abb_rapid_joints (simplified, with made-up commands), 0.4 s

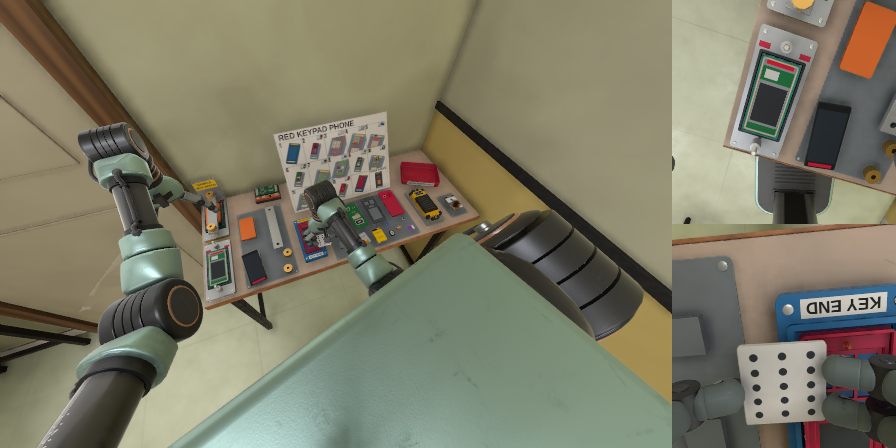R joints 10 0 95 1 -105 -73, 473 -238 42, 0 1 -100, 29 96 1, 40, tips 0 -29 130, 12 27 131, -12 27 131. L joints 52 -18 63 -12 -116 99, 626 89 244, 0 0 -100, 0 -100 0, 126, tips 0 75 145, 12 -74 147, -12 -74 147. Torso joints 823. Base. Head -35 55. Camera 114 -41 735, 46 -32 -82, -57 -82 0
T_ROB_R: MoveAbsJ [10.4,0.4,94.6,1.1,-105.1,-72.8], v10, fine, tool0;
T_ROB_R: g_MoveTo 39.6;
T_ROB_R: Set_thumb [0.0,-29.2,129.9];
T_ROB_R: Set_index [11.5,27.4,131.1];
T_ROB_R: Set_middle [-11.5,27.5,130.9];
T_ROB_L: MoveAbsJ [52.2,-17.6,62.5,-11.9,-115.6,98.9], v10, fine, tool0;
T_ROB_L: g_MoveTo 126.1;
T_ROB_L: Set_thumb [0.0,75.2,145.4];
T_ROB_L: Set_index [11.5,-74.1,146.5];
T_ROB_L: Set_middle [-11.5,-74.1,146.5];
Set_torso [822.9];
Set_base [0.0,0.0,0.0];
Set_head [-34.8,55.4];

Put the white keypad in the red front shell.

T_ROB_R: MoveAbsJ [15.2,-5.0,86.9,-4.4,-102.4,-73.9], v150, fine, tool0;
T_ROB_R: g_MoveTo 24.6;
T_ROB_R: Set_thumb [0.0,-25.3,128.4];
T_ROB_R: Set_index [11.5,25.0,130.6];
T_ROB_R: Set_middle [-11.5,25.1,130.6];
T_ROB_L: MoveAbsJ [52.1,-17.6,62.7,-12.0,-115.7,98.9], v10, fine, tool0;
Set_base [-0.1,0.1,0.0];
Set_head [-34.7,55.3];
